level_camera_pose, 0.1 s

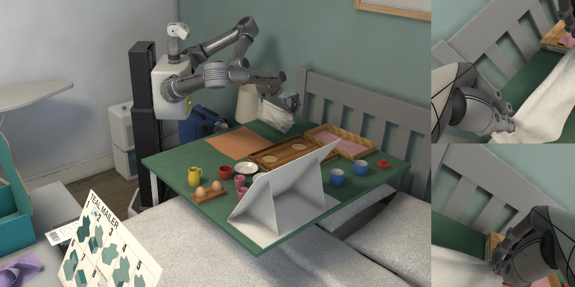R 363 830 1913, 25 96 10, 89 -27 36, 0, tips 18 48 132, 25 58 135, 6 59 134, -11 55 131. L 241 828 2062, 9 100 3, -93 10 -35, 0, tips 17 -44 136, 26 -55 136, 6 -55 137, -11 -52 132. Base. Camera 978, -1 47 88, 100 1 0
R591708728525596510589473536000t500500500i500500500m500500500r500500500 L560707766509600503407510465000t500500500i500500500m500500500r500500500 B500500500

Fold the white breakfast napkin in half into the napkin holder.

R593701730527596511589471535000t500506498i499495498m500498500r500501500 L563701767511599504407511466000t502481494i497511496m500506497
